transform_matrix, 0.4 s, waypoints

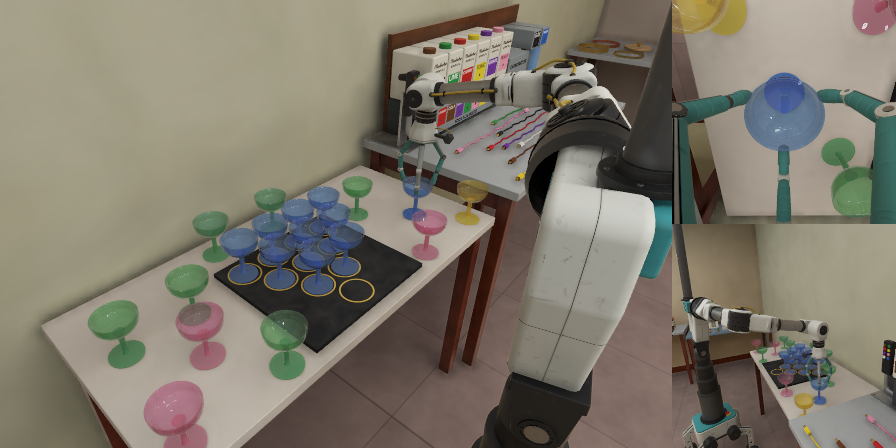R 420 -716 112, 0 0 -100, 71 71 0, 85, tips 0 -48 199, 43 25 200, -42 24 200. Base. Camera 76 495 771, 38 -74 -55, -89 -46 0
matrix: -0.708 0.706 -0.002 0.420 0.706 0.708 0.002 -0.716 0.003 0.000 -1.000 0.112; gripper: 0.085; thumb: 0.000 -0.048 0.199; index: 0.043 0.025 0.200; middle: -0.042 0.024 0.200
base: 0.000 0.000 0.000

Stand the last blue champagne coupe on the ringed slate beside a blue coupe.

matrix: -0.707 0.707 0.000 0.420 0.707 0.707 0.001 -0.692 0.001 0.000 -1.000 0.198; gripper: 0.069; thumb: 0.000 -0.041 0.198; index: 0.034 0.019 0.199; middle: -0.035 0.020 0.199
